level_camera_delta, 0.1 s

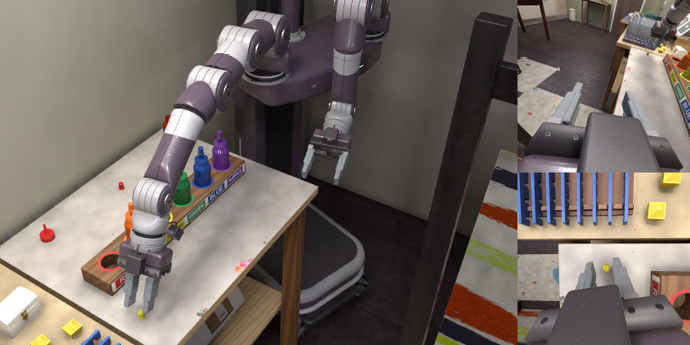R -240 947 788, -17 90 -39, -92 -1 39, 31. L 150 902 1143, -31 27 -91, -95 -1 32, 68. Base. Camera 997, 0 62 79, 100 0 0

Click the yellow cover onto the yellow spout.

R498501498499500501500 L500500501 B500500500
